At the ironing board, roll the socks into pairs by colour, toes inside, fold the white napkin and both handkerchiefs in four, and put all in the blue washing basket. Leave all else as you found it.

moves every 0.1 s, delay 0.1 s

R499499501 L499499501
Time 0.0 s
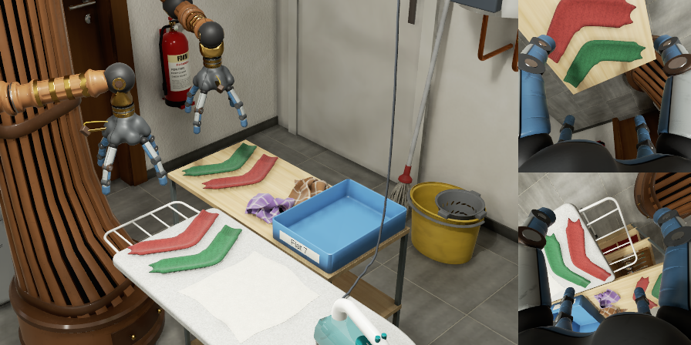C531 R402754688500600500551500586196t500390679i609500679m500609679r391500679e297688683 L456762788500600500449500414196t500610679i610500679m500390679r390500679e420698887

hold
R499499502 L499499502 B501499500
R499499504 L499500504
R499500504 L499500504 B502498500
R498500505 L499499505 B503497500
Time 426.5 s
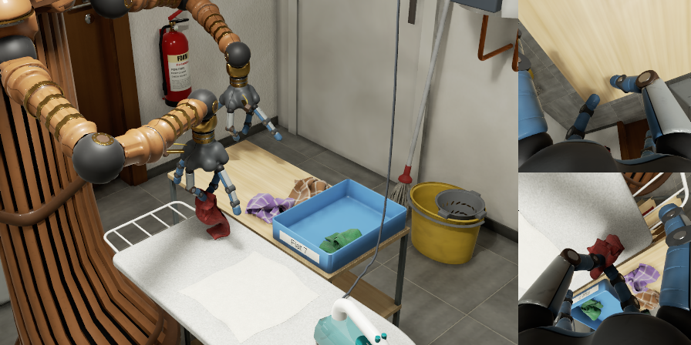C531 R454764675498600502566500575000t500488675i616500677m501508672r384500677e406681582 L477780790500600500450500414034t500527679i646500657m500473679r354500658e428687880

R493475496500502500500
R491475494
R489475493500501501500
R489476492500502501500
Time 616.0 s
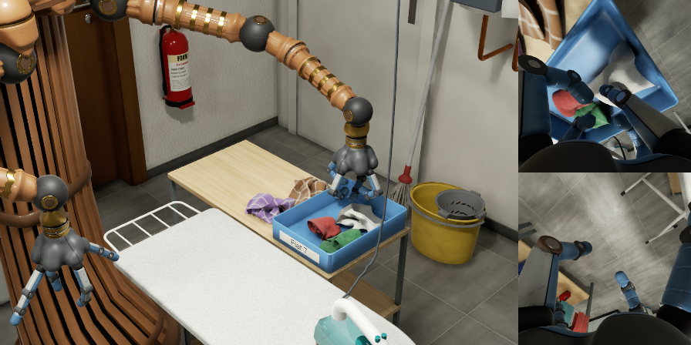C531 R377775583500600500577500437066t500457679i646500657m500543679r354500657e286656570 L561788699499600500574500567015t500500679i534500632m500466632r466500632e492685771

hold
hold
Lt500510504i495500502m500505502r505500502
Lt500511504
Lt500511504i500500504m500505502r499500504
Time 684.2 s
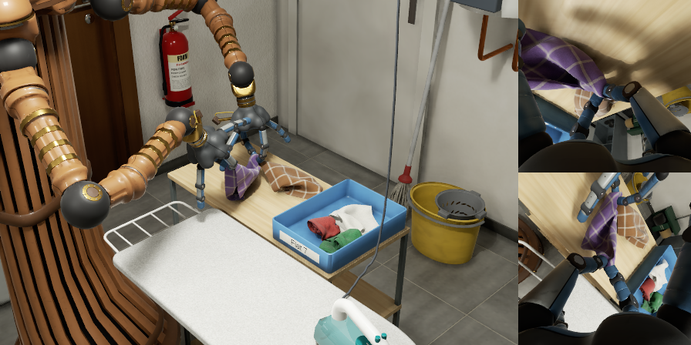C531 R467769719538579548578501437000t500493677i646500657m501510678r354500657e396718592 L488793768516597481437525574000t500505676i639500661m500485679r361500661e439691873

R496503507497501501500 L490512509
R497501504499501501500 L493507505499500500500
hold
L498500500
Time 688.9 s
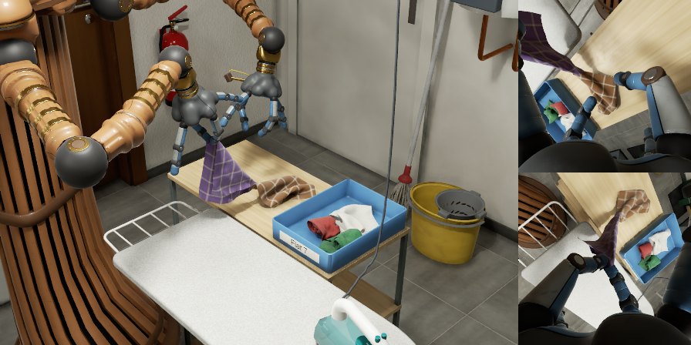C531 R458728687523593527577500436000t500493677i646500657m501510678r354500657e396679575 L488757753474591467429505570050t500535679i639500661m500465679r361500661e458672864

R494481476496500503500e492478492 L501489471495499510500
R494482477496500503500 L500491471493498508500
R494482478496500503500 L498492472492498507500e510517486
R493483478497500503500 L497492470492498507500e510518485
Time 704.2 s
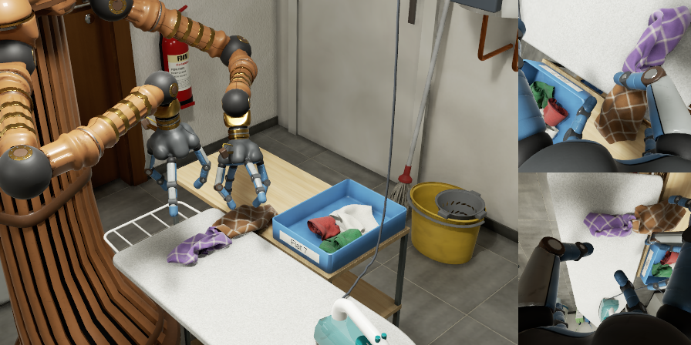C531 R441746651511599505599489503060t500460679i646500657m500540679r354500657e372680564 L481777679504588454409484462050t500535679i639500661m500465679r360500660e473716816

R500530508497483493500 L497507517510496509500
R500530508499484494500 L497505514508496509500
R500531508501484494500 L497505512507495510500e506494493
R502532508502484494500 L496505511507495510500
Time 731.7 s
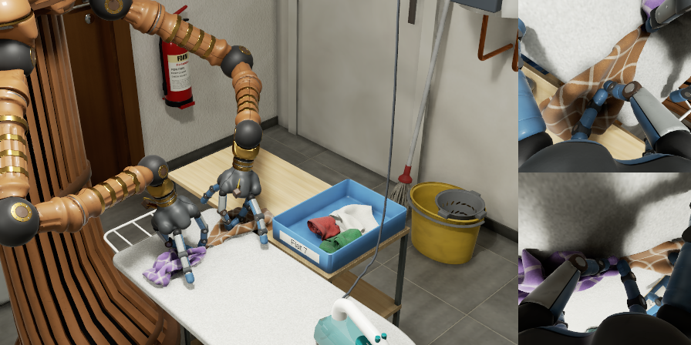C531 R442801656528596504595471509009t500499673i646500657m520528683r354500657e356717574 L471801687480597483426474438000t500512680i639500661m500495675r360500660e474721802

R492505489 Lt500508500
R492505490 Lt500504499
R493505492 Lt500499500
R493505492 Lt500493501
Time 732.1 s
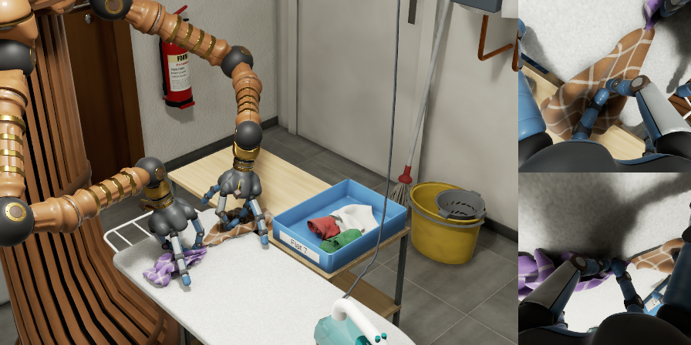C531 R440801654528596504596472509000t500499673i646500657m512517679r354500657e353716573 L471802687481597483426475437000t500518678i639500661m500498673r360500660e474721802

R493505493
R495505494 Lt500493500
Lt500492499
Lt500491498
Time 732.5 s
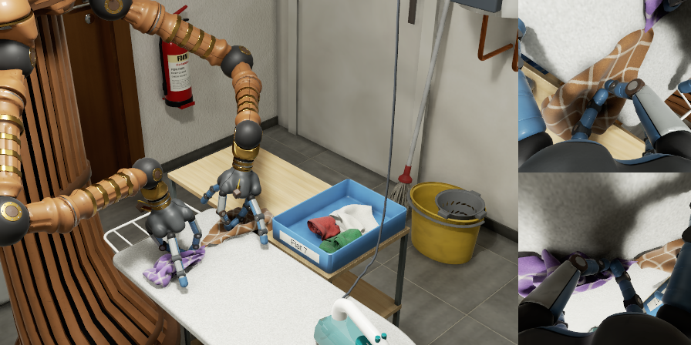C531 R439801652528596503596472509000t500499674i646500657m511516679r354500657e352715573 L471801687481597483426474438000t500513680i639500661m500495675r360500660e475721802

Lt500492497
Lt500494495
Lt500503499
R497504497t500484505m489501500 Lt500508500
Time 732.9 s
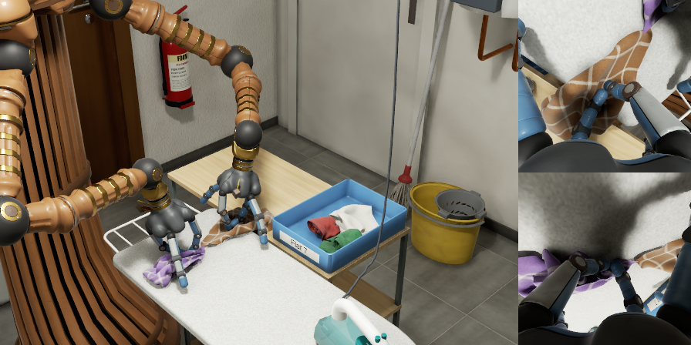C531 R439801652528596503596472509000t500499674i646500657m512516679r354500657e352715573 L471801687480597483426474438000t500512680i639500661m500495675r360500660e474721802

R498501497t500480505m487507500 L501507503501500499500t500507499
R499496498499500502500t500478504m486514499 L501504503501500500500t500503499
R501488502499499502500t500478504m491513499 L500500502500500501500t500498499
R502481506499497502500t500477504m499507500 L500496502499500501500t500496500
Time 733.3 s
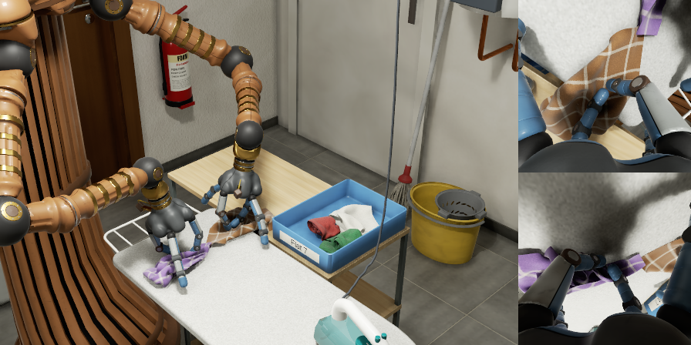C531 R439800651526597503596474509023t500482676i646500657m499524678r354500657e354714572 L471802687480596483427473438001t500517678i639500661m500497674r360500660e474721802

R504475510499495503500t500489502m502501501 L501492503498500502500t500496500
R505475512499493504500t500502500m503499500 L502490505498500502500t500497501e502495506
R504477514499491503500t500514497i497500503m502490496r504500504 L503487505498500502500
R503479513499490503500t500501500i501500500m501500500r500500501e526483499 L504483505498500502500
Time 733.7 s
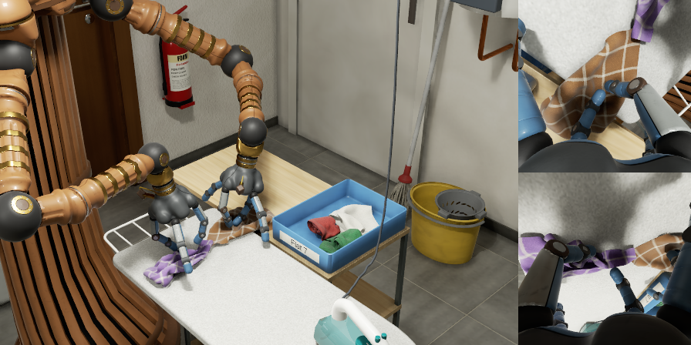C531 R441790656521598504596478518039t500470678i646500657m500528678r354500657e364709571 L472798688477595480427470438005t500513679i639500661m500489679r360500660e475720805

R502482512500490503500t500499500m500500501e524482499 L505479506
R501486510500491502500t500496502i501500499m500504503 L505479506499500502500
R500491507500493501500m500502501r499500499 L503485504
R500495504500496501500 L502491503
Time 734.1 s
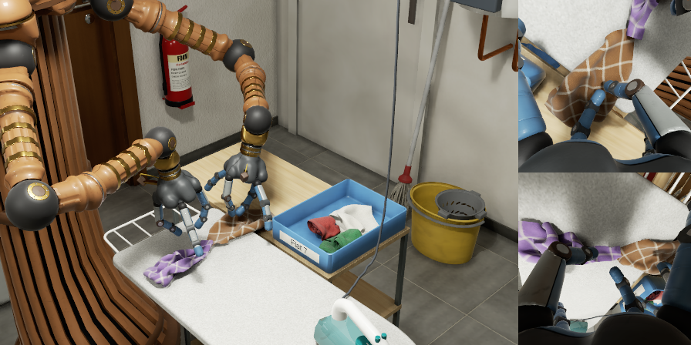C531 R442782660517598506593482532036t500472679i646500658m500527679r356500659e372703571 L475789690474594478428466439005t500512679i639500661m500488679r360500660e475717808

hold
L500499501
hold
hold
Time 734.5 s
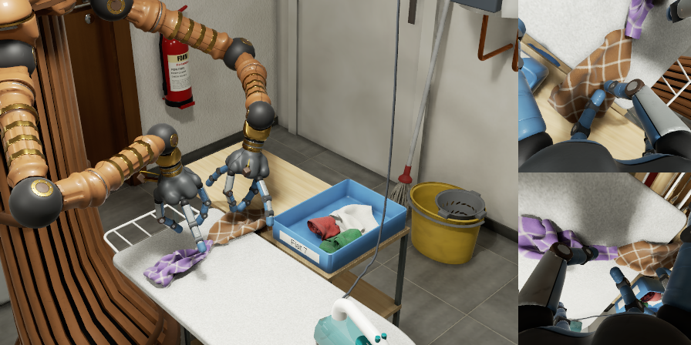C531 R442782661516598506592482534037t500472679i646500658m500528679r356500659e372702571 L475788691474594478428466439005t500512679i639500661m500488679r360500660e476716809

hold
R500501499t500499500m500502500 L495500499499500500500
R501503496t500494500m500506500 L491500497
R503506492 L486502495499500501500
R504510489499500501500t500496500 L481504493
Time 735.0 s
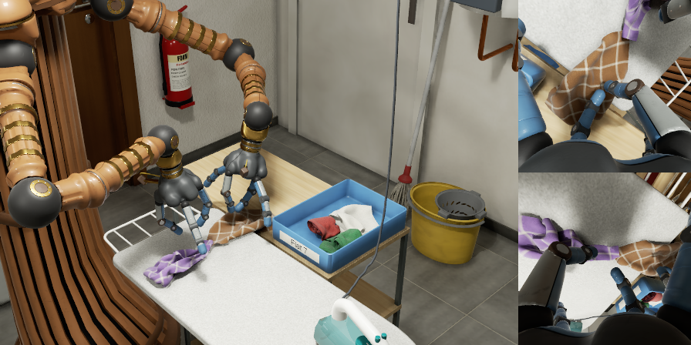C531 R443783659516598506592483534045t500467679i646500657m500532679r356500659e371702570 L472788689473594477429465439005t500512679i639500661m500488679r360500660e475718808

R505513489 L479508492499500501500e497508494
R506516490 L480510493499500501500e496508495
R506520493499500502500 L483513495499500501500e494510496
R505522495498500503500 L485517496e494511496
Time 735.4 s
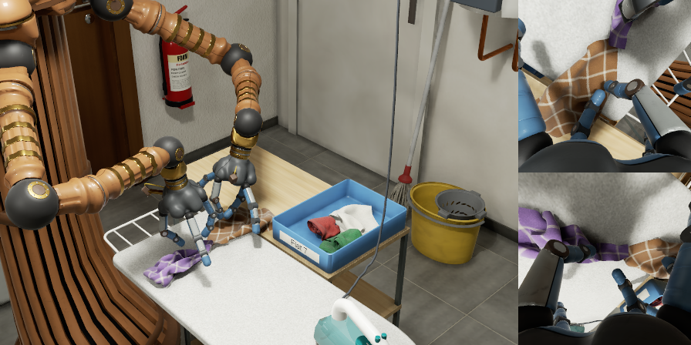C531 R445791654514599505593485535048t500466679i646500657m500534679r356500659e371703571 L463793686472593476429463440005t500512679i639500661m500488679r360500660e473722806

R504521498498500503500 L489520498500500500500e495510495
R503518500499500503500 L494519499501500499500e497507494
R501513501499500502500 L496514499501500498500
R499507501499500501500 L498508500501500498500
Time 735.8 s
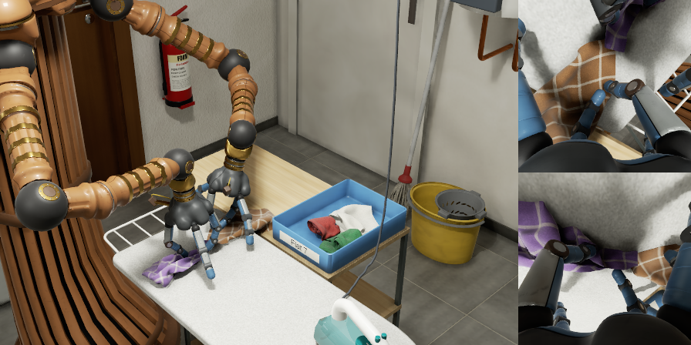C531 R447799653509600503593490535048t500466679i646500657m500534679r356500659e375706573 L461800685473594477429465439000t500512679i639500661m500492676r360500660e471725804

R499503500 L498505500
R499502500500500500500
hold
Rt500498501 L497503500
Rt500501501m500498500
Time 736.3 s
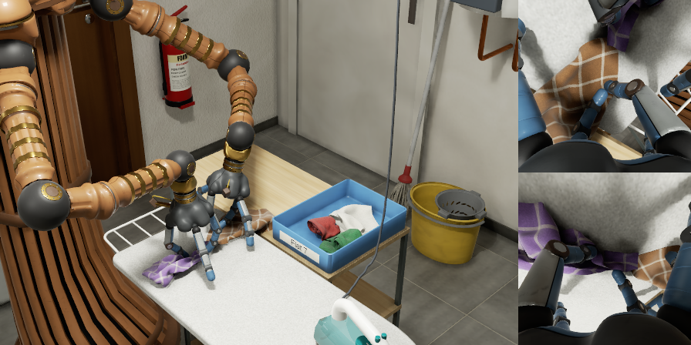C531 R447800653508600503593492535046t500468678i646500657m500534679r356500659e375706574 L461801685474594478428466439000t500512679i639500661m500495675r360500660e471725804

Rt500503501m500495500
Rt500503501
Rt500504500m500495500
Rt500504500m500495500
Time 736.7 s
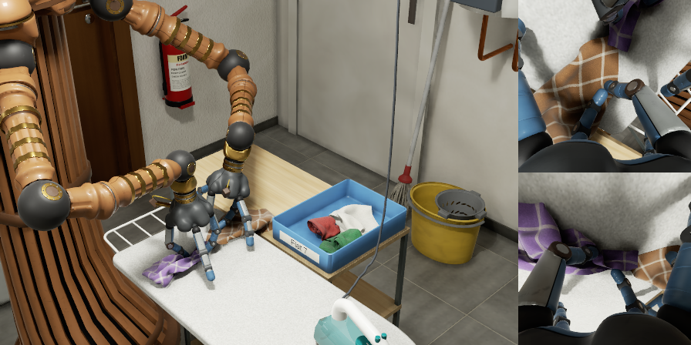C531 R447799653508600503593492535038t500472678i646500657m500529679r356500659e375706574 L461801685474594478428466439000t500512679i639500661m500495675r360500660e471725804

R500501501t500504500m500495500
Rt500504501m500495500
Rt500504501m500495500
Rt500504501m500495500
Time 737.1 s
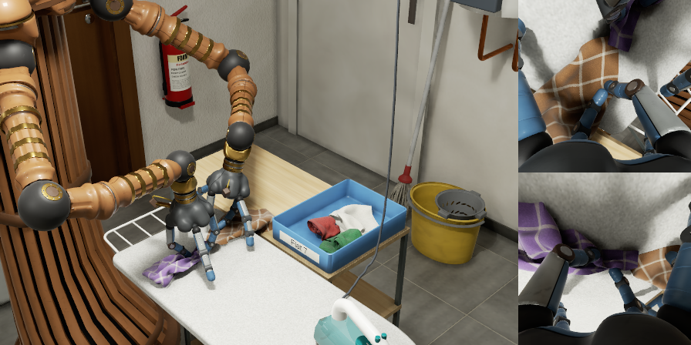C531 R447800653508600503593492535027t500477679i646500657m500524679r356500659e375706574 L461801685474594478428466439000t500512679i639500661m500495675r360500660e471725804

Rt500505500m500495500
Rt500505500m500494500
Rt500505500m500494500
Rt500505500m500494500
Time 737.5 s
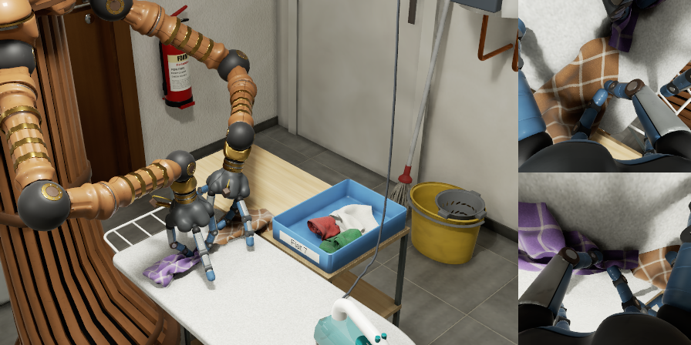C531 R447800653508600503593491535015t500483679i646500657m500518679r356500659e375706574 L461801685474594478428466439000t500512679i639500661m500495675r360500660e471725804

Rt500505500m500494499
Rt500505500m500494499
Rt500505500m500494499
Rt500505500m500495500
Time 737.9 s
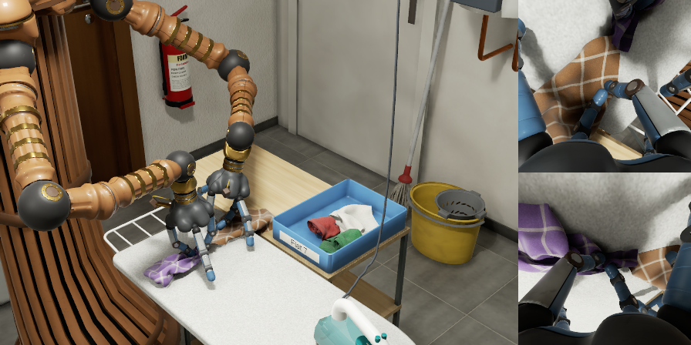C531 R447800653508600503593491535003t500489679i646500657m500512679r356500659e375706574 L461801685474594478428466439000t500512679i639500661m500495675r360500660e471725804

Rt500505500m500494500
Rm500493501
Rt500500499m500492500
Rt500512493i497500503m500483489r501500500
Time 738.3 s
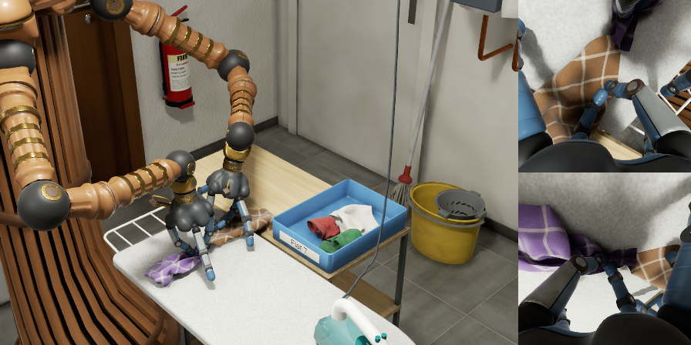C531 R447799653508600503593491535000t500490681i646500657m500509683r356500659e375706574 L461801685474594478428466439000t500512679i639500661m500495675r360500660e471725804

Rt500522487i493500506m500471478r504500503
Rt500529481i492500506m500462467r507500506
Ri492500506m500461469r507500505
Ri492500506r505500504
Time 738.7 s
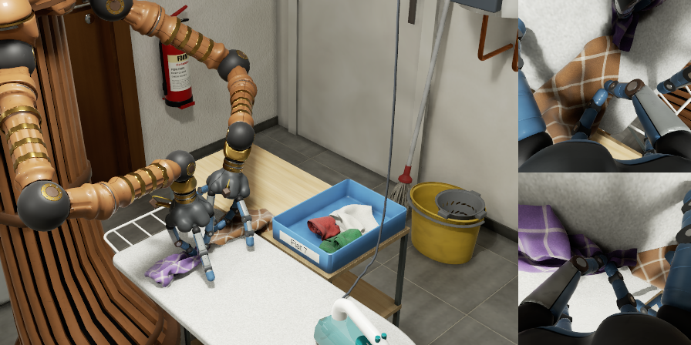C531 R447800653508600503593491535000t500493679i638500664m500511682r364500666e375706574 L461801685474594478428466439000t500512679i639500661m500495675r360500660e471725804

Ri492500505r505500503
Ri492500505r507500504
R499500500i492500505r505500503 L497503499501500500500
R499497498501499498500i492500505r507500504 L497504499502500498500
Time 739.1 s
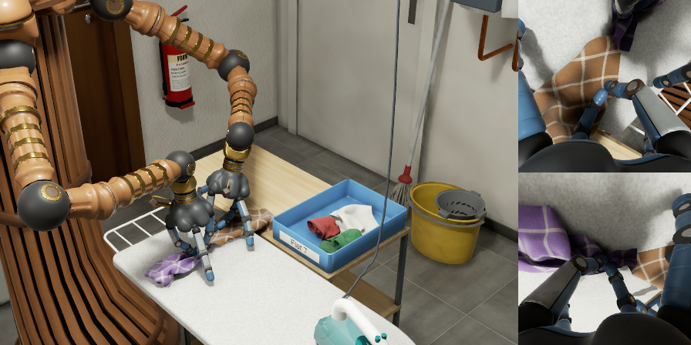C531 R447800653508600503593491535000t500493679i629500670m501511682r372500671e375706574 L461801685474594478428466439000t500512679i639500661m500495675r360500660e471725804

R498495497501498497500i492500505r507500504 L497505499503500496500
R497493495501497496500i491500504 L496506499504500495500
R497492495502496495500i493500504r505500502 L496507499505500495500
R497491495503497495500i494500503r504500502
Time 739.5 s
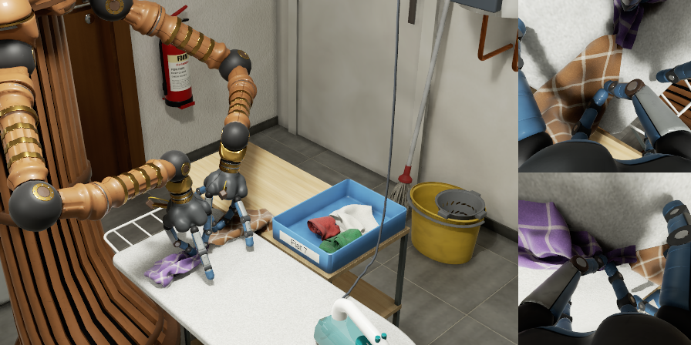C531 R446797651514599506591485539000t500493679i618500676m501511682r379500675e369705571 L460801685481597483427474437000t500512679i639500661m500495675r360500660e473723800

R498491494502497495500r503500501 L498508500t500501500
R498490494502496495500r504500502 L499508501501500499500t500503501
R498490494503496495500r503500501 Lt500504501
R497490493503496495500 Lt500504502
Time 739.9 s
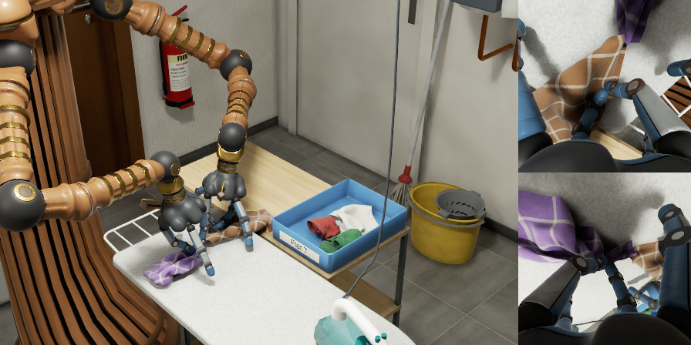C531 R446793649521597510587476543000t500493679i616500677m501511682r383500677e361702568 L460801684481597483426475437000t500513679i639500661m500496674r360500660e473723800

R496491492502496495500
R497493492502497495500 Lt500500502
R497495492503497496500 L499508502t500498501
R497497492503497496500 Lt500497501
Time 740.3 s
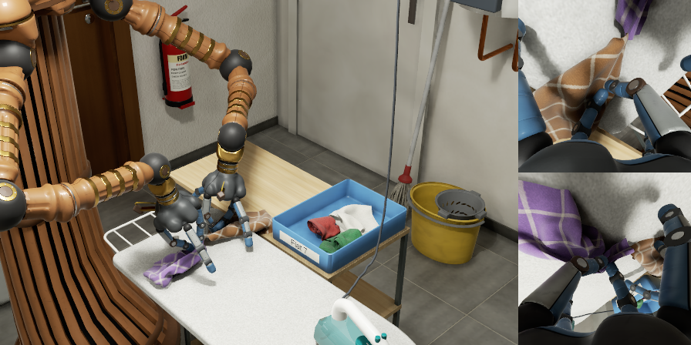C531 R445790647528595516583468546000t500495678i615500677m501513682r384500677e353700565 L460801684481597483426474437000t500513680i639500661m500495675r360500660e473723800

R498499491502497496500m499458468 Lt500496500
R498499491502497496500t500523484 Lt500497499
R497499491501497496500 Lt500498497
R497499492 Lt500500497
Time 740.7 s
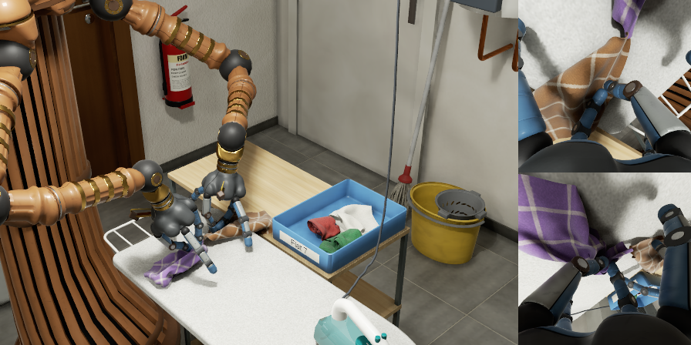C531 R445790646533592521578461549000t500497677i615500677m502514683r384500677e346699564 L460801684481597482426474437000t500513680i639500661m500495675r360500660e473723800

R498498493500500500500 Lt500501498
Lt500499497
Lt500496498
Lt500493498
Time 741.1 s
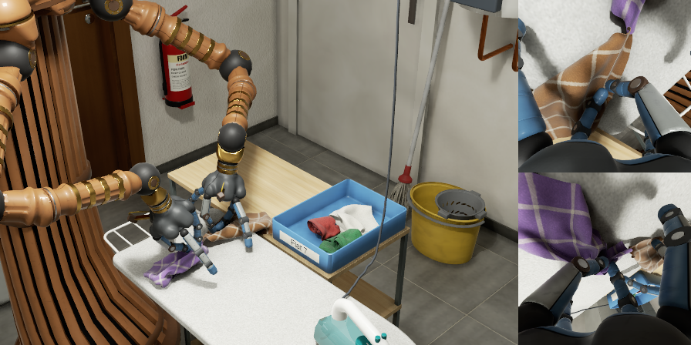C531 R444790645533592522577460549000t500497677i615500677m502514683r384500677e345699564 L460802684481597483426474437000t500515678i639500661m501497674r360500660e473723800

Lt500491499
R498498496499500500500 Lt500493500
R498498494500499499500 L500509504t500492500
R498498492500498498500 Lt500493499
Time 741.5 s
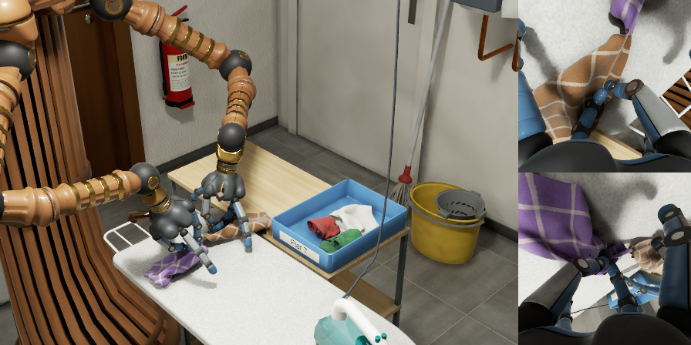C531 R444790645534591523577459550000t500497677i615500677m502514683r384500677e344698564 L460801684481597482426474438000t500511680i639500661m502495675r360500660e473723800

R497498491500498498500 L501511505t500495498
R497497490500498499500 Lt500498497
R497497489501498499500t500521485 Lt500507500
R496497489501498498500 Lt500508500
